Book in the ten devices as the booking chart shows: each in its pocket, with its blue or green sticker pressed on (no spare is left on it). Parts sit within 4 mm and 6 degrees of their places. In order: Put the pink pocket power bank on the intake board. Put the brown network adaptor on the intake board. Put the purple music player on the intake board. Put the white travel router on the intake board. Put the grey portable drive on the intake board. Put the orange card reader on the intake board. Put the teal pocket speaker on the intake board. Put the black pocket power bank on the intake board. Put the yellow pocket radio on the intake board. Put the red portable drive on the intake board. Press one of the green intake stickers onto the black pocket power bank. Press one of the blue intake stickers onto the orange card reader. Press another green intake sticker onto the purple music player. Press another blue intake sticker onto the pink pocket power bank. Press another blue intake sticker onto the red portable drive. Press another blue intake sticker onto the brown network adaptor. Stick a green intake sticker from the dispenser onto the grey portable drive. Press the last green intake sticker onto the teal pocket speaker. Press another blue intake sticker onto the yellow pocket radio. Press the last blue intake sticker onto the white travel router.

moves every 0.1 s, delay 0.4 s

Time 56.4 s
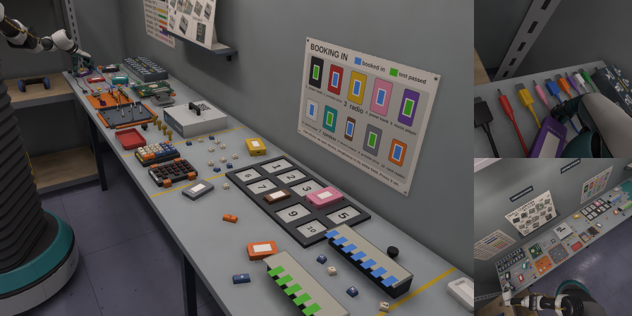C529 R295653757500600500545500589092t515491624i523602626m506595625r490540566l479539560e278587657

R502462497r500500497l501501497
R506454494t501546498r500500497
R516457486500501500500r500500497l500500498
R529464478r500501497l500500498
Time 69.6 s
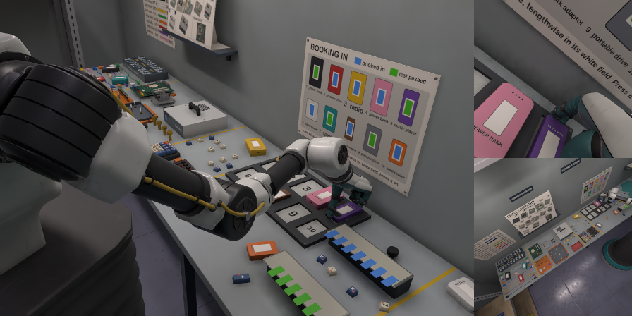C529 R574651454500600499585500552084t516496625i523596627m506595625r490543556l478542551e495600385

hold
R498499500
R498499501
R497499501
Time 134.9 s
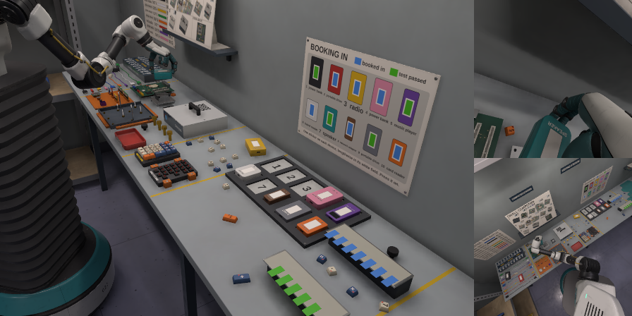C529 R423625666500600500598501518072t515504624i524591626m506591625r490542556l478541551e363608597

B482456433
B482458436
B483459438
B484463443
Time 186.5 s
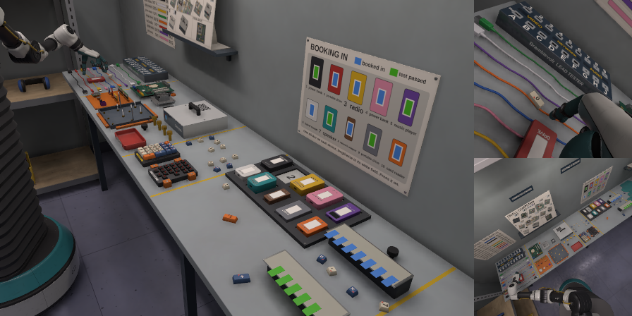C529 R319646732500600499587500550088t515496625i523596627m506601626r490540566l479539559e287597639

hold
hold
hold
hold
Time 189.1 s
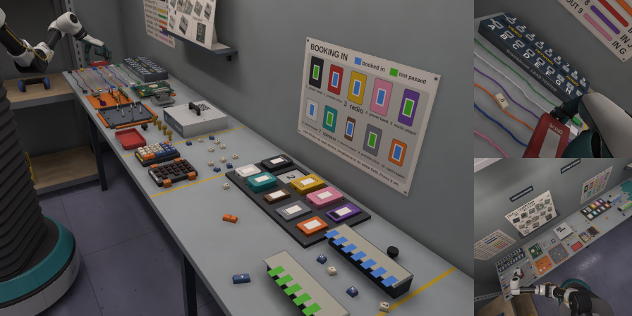C529 R331628719500600500581500558078t515502625i523596627m506595625r490541557l479541552e295605631

hold
R499498499
B500499500
B498497498
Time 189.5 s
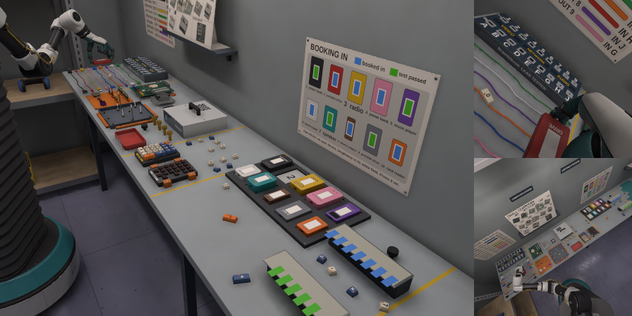C529 R336625714500600500579499561078t515502625i523596627m506595625r490542556l478542551e301608626

B496494496
Rt501533498i500491502m501479498 B494490495
B493487493
B491484491
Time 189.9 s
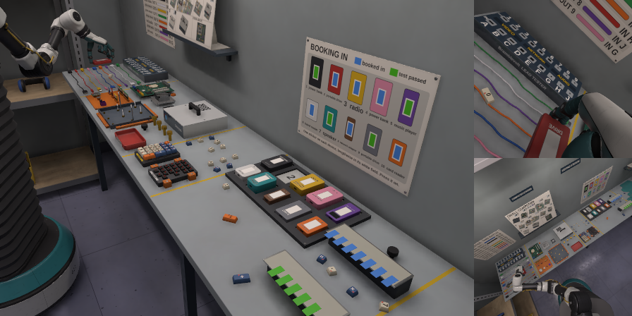C529 R336625714500600500579500561078t514501625i523595627m506594625r490543556l478542551e302607627

B489481489
B487477488
B486475486
B484473484
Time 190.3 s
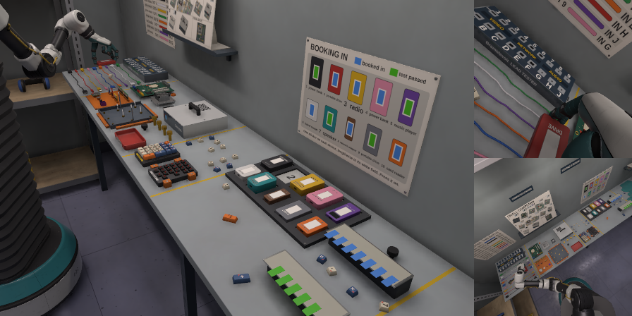C529 R343625710500600500581500559078t514501625i524595627m507594625r490543556l478542551e307607623

Rt502533498i499492501m499479498 B482470483
B481467482
B480466481
B479463479
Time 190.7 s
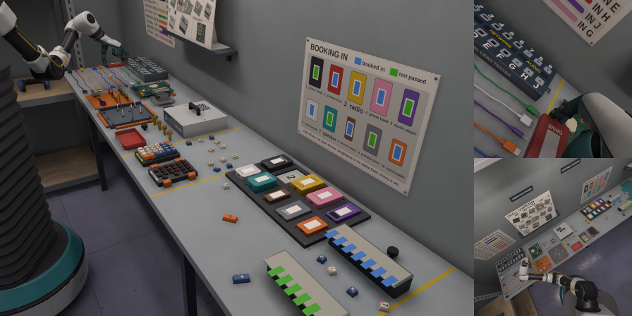C529 R359625700500600500583500556078t514501625i524595627m507594625r490543556l478542551e318607616

Rt503534497i499493501 B478462478
B477460477
B476459477
B475459476
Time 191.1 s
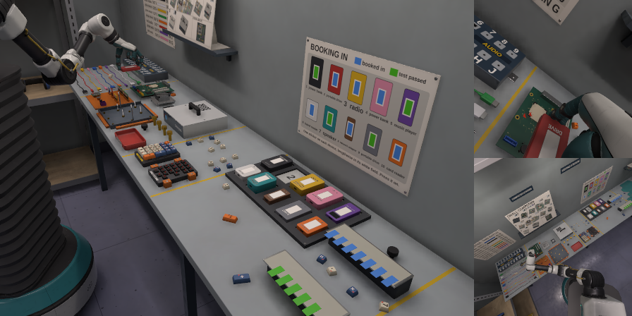C529 R380625685500600500586500551078t514501625i523594627m506594626r490543556l478542551e334607603

B475458476
B474457476
B474456475
B474457475
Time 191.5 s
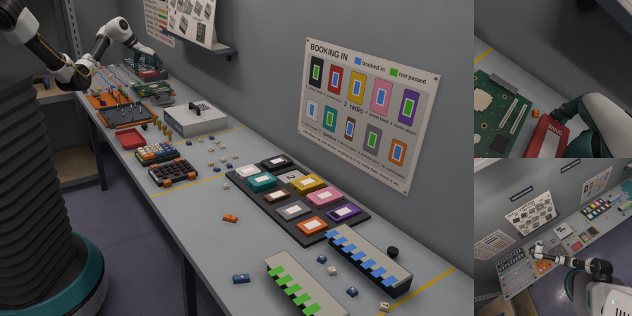C529 R406625665500600500589500545078t515501625i523594627m506593626r490543556l478542551e353607587

B475457475
B475457476
B475458476
Rt500534498m500480498 B476459477
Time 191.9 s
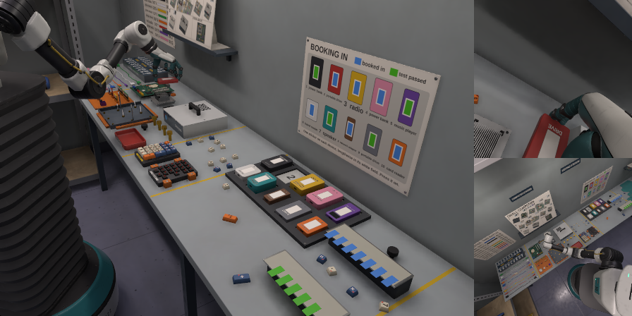C529 R431625641500600500592500538078t516501625i523594627m506593626r490543556l478542551e373607568

B477460478
B477461478
B478464479
B480465480
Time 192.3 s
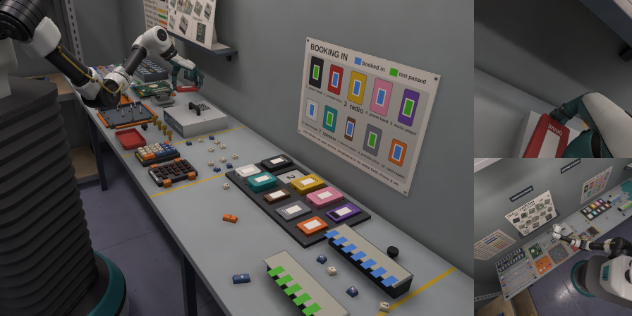C529 R454625616500600500595500531078t515501625i523594627m506593626r490543556l478542551e391607547

B481467482
B482470483
B484472484
B486474485
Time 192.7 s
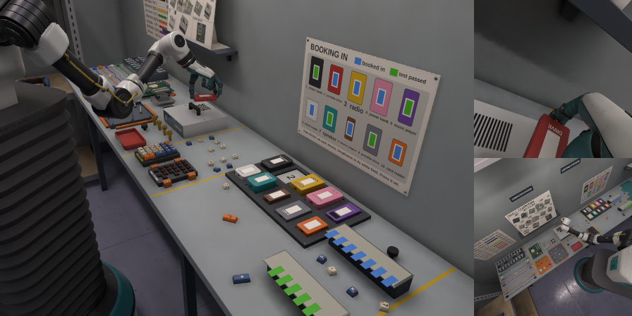C529 R473625592500600500597500525078t515500625i523594627m506593626r490543556l478542551e405607527

B487477487
B488481489
B490483491
B492486492
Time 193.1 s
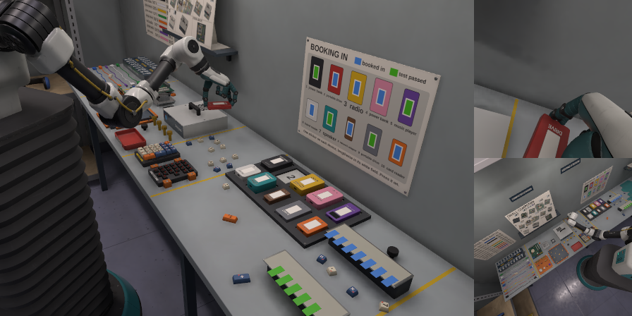C529 R487625573500600500598500520078t515500625i523594627m506593626r490543556l478542551e416607511

B494489494
B496493496
B498496498
hold
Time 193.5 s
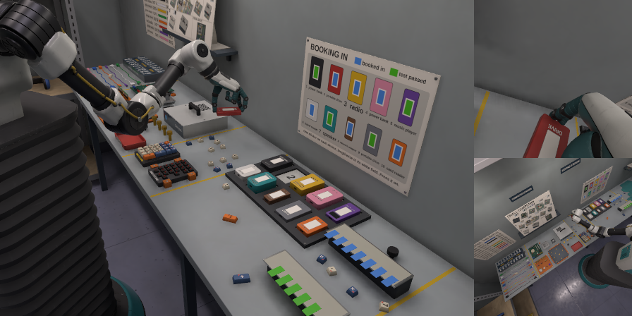C529 R495625560500600500599500517078t515500625i523594627m506593626r490543556l478542551e423607500

hold
hold
hold
hold
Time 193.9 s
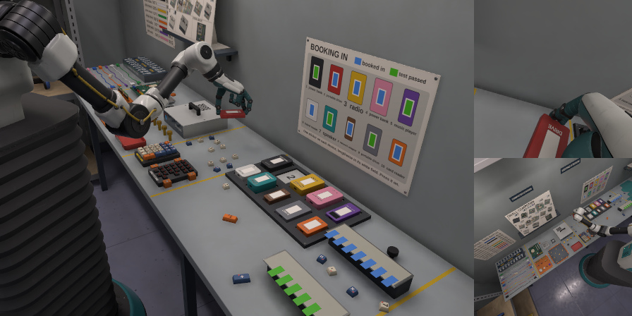C529 R498625556500600500599500516078t515501625i523594627m506593626r490543556l478542551e426607495

R508500488500498500500
R517502477500495500500
R526504466500493500500
R530505461501492500500
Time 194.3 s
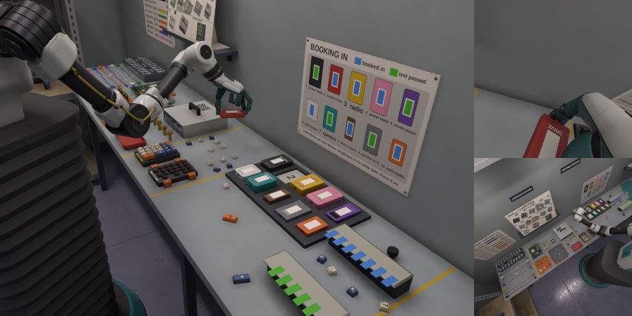C529 R498625556500600500599500516078t515501625i523594627m506593626r490543556l478542551e426607495

R532505458500491500500
R532505457500491500500
R532505458500491500500
R533505458501491500500
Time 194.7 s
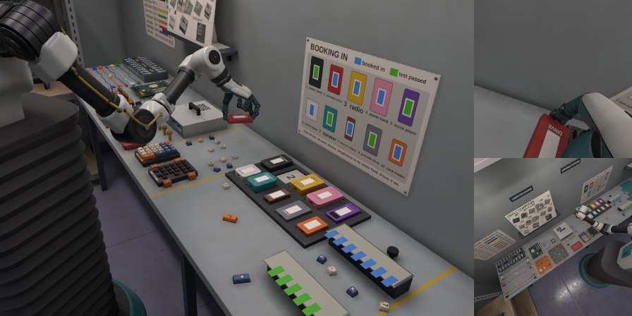C529 R506627547500600499597500522078t515501625i523594627m506593626r490543556l478542551e432608487

R533505458500491499500
R533505458500491499500
R532506458500491500500
R532506458501492500500i500494501
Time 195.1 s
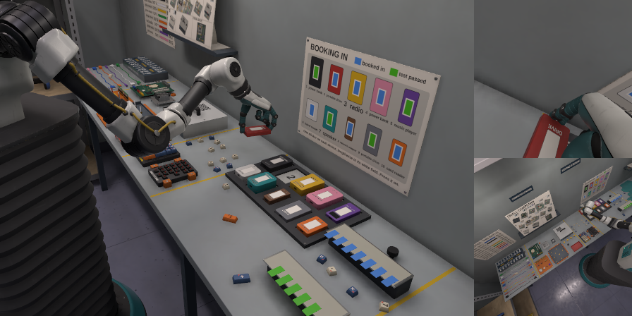C529 R519630530500600500594500535078t515501625i523594627m506593626r490543556l478542551e444606466

R528510462501493500500
R524516468500494499500
R515521480500496499500
R507522490500498500500
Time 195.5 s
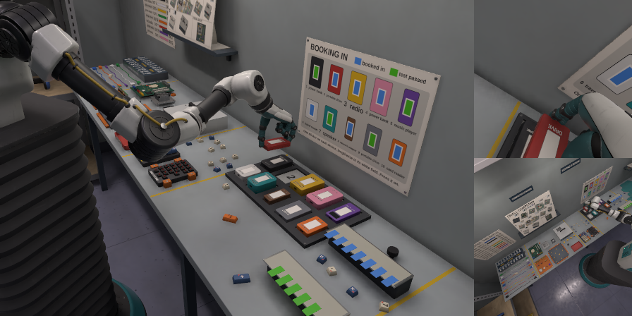C529 R533633514500600500589500546078t515501625i523594627m506593626r490543556l478542551e454596447

R501515497500499500500
hold
hold
hold
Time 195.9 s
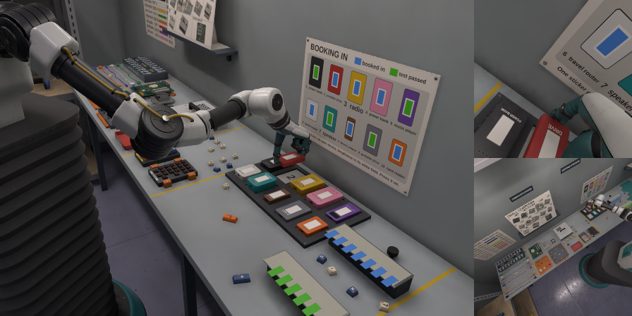C529 R542640503500600500585500553078t515501625i523594627m506594626r490543556l478542551e457590440

hold
R501499499497502495500
R503500498495503490500
R503505498495503489500
R502509498496502492500
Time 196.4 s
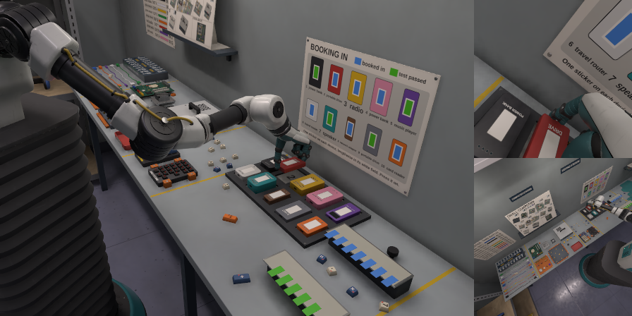C529 R542643503500600500585500553078t515501625i523594627m506594626r490543556l478542551e457591441

R500510499
R499508500499500498500
R499507500
R499506500
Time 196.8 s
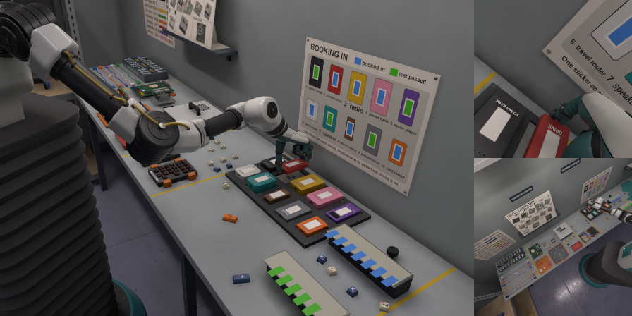C529 R544645502511599495586493550078t515501625i523594627m506594626r490543556l478542551e454594442

R498503500
hold
R496499501
R496499501499501501500
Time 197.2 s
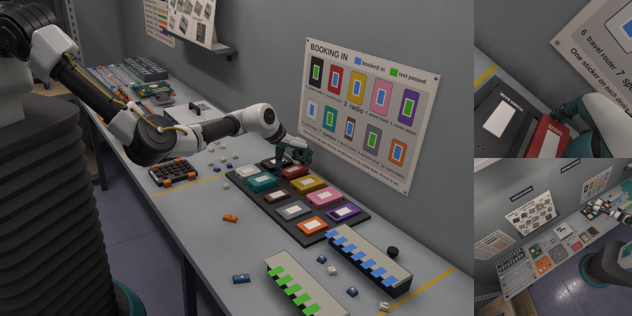C529 R545649501514599493586492550078t515501625i523594627m506594626r490543556l478542551e452597444

R496500501498501502500
R497499501498500504500
R499499501499500505500
R500499500501500505500
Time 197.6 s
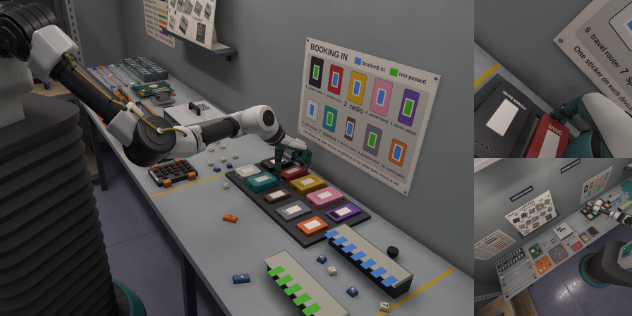C529 R544650502514599493586492550078t515501625i523594627m506594626r490543556l478542551e452598445

R501499499505500506500
R501498497507500506500t502535498i500495501
R501497497508500505500
R501498497506500503500
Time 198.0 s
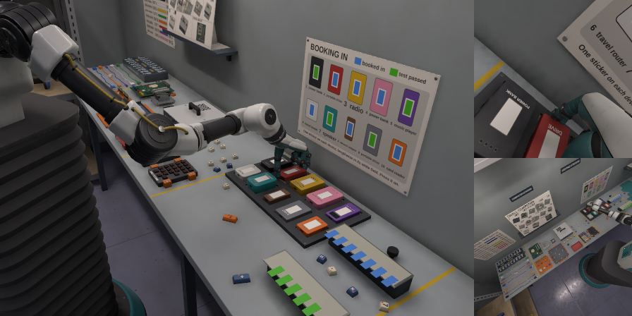C529 R544651502508599491587497550078t515501625i523594627m506594626r490543556l478542551e452598447

R500498498504500502500
hold
hold
hold
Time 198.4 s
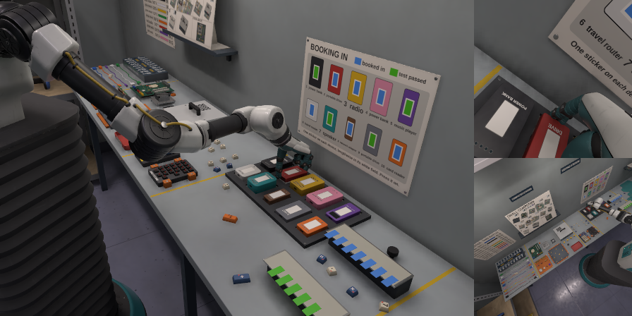C529 R544651501501600500587500550078t515501625i523595627m506594626r490543556l478542551e455595446

Rt500517500i500497500m500489499
Rt500499500i500501500m500499500
Rt500498500i500502499m500502500
Rt500497500m500504500
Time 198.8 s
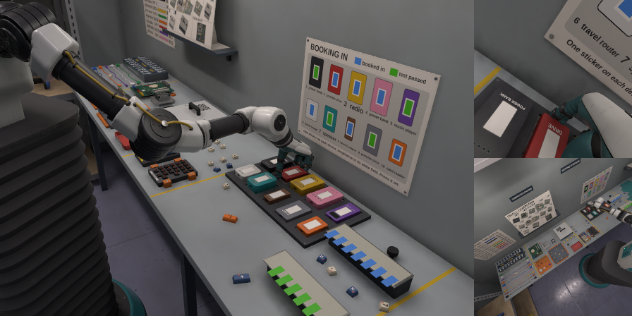C529 R544651501499600502587499550078t515501625i524595627m506594626r490543556l478542551e455594445

Rt500497500m500505500
hold
hold
hold
hold
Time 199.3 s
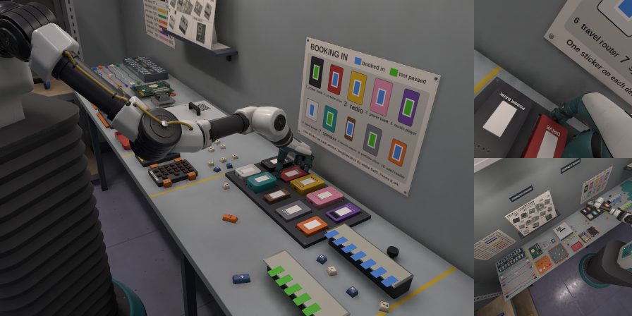C529 R544651501499600502587499550083t515497625i523594628m507597626r490543556l478542551e455594445

hold
R498493500
R498485500499499500500
R499474500498498499500t500498500i500505499m500503500r500499501l500500501
R499466500498498499500t500497500i500509498r500498504l500499504
R498465500499498499500t500497499i500507498l500499503
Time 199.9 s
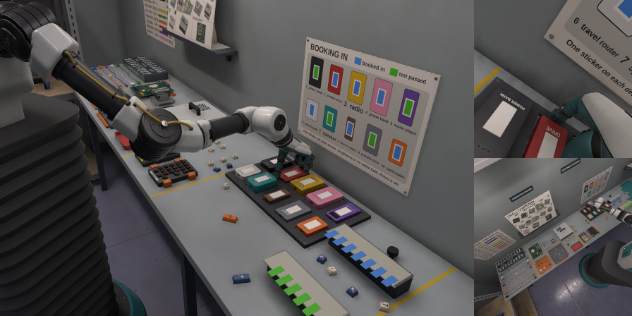C529 R544651501499600502587499550086t515495625i523593628m507600626r490543556l478542551e455594445

R498471499t500498500i500505499r500499506l501498505
R498480500l500500503
R499489500t500499500i501504499r500500502l500500503
Rr500500502l500500502
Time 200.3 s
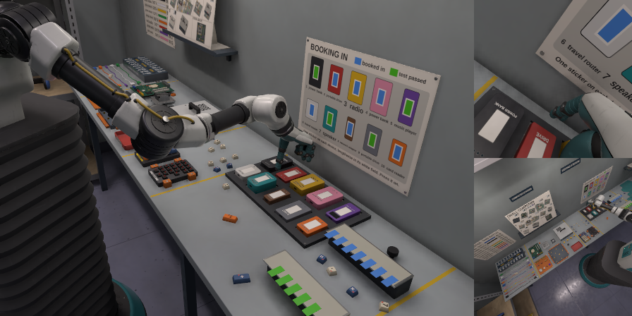C529 R544641501500600500586500552093t515493624i523599626m507602626r490542558l478541553e457591442

Rr500500502
Rm500501499
Rr500500502l501500501
Ri498500500m499494500r500500501
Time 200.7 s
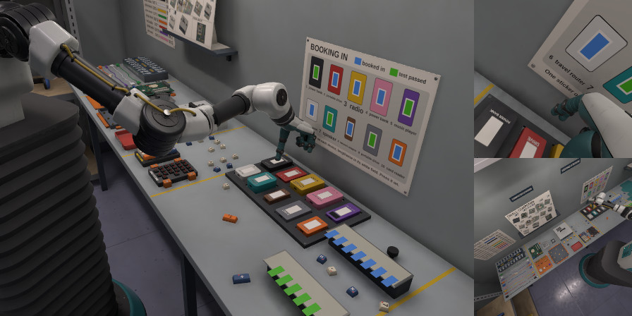C529 R544635501500600500585500552096t515491624i524603625m507603626r490541563l478540557e459586438

Rt500499500i496501500m498471494
Rt500498499i493502499m498448474l500499501
Rt500498499i493502498m500452457r500499501
Rm504472458
Rt500499500
hold
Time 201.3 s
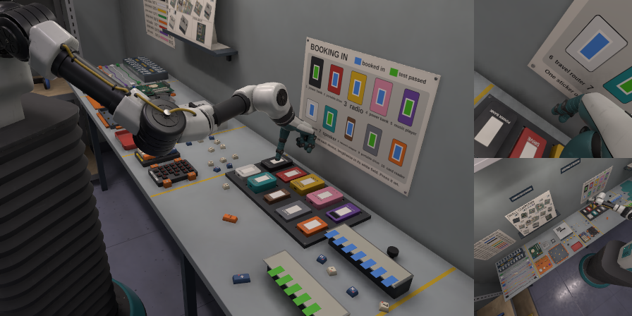C529 R544635501500600500585500552093t515490624i522603625m506593625r490541565l479540559e459586438

Rm500499497
hold
R498498500500499499500t500505501i500495500
R499498502503493495500t500512501i500489500m500500499
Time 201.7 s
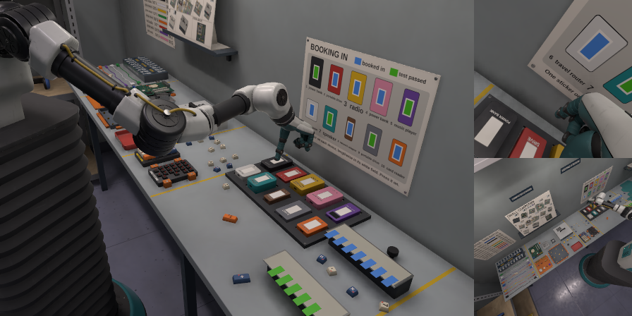C529 R544635501500600500585500552069t515489623i515601625m506545578r490540566l478539560e459586438

R500499504507486490500t500514501
R501499505510481486500t500512498i500495498
R501500505510479484500t500511492i500493488
R501499506510480485500t501513484i501489482
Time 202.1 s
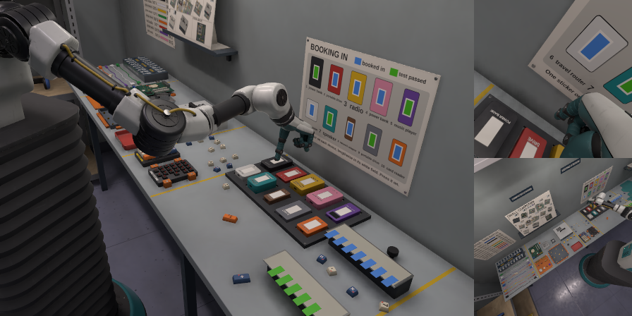C529 R544635501501600501585498553065t515490624i515597626m506544575r490540566l478539560e459586438

R501500506510481486500t501510485i501490484
R501499504508484488500t501509491i501494494
R501500503507487490500t499502499i500498500m500500499r500500499l501500499
R500499503505489492500t500502498i500496499m500500501r500501500l501500500
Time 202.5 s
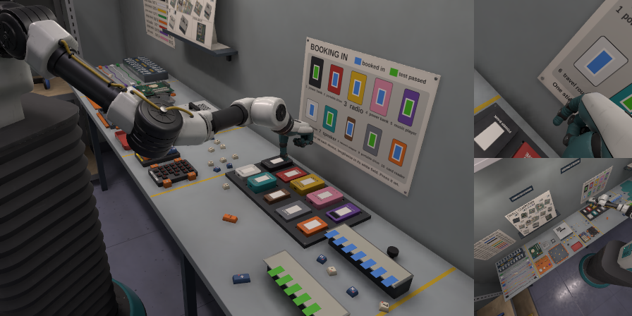C529 R546635504518597516566477572041t515508620i515584620m506544574r490540566l478539560e459583430

R499498504505491493500t500502498i500498498m500500501r500501500
Ri500498499r500500501
R498497502501498498500t500500499i500499500m500500499r500499500
Rt500501500i500497500m500500497r500500498l500500498
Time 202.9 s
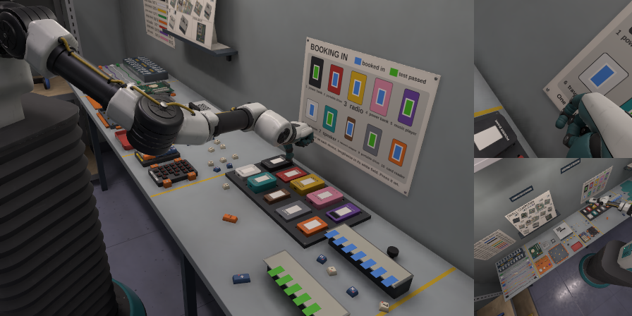C529 R547636506527591531545460580028t516517609i516576609m506544574r490540566l479539559e460580428

Rt500499500i500499500m500500499r500500499l499500500
Rt500502500i500498499m500500499r500500499l500500499
Rt500501500i500501500m500500502r500500501l500500501
R498498501m500500501
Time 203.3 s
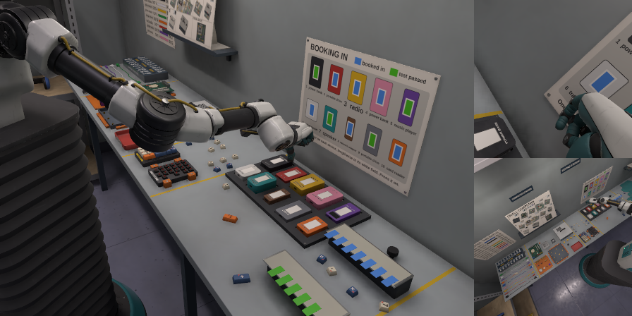C529 R548636507530588536538455581025t516519606i516573608m506544574r490540566l479539560e461578429

R498498502
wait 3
B499500498
B497498489
B493495476
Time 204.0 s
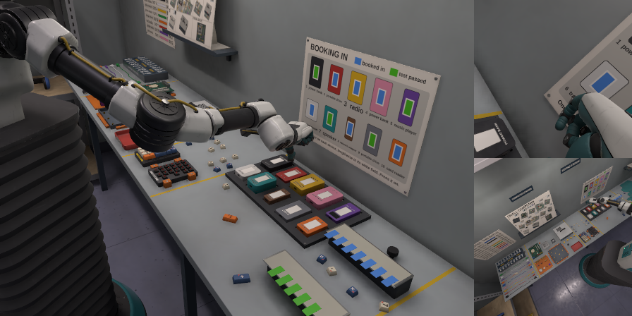C529 R548636507530589536538455581023t516521606i517573607m506544574r490540566l478539559e461579429

B488492461
B483490449
R497497497 B480488440
B478487433
B477487428
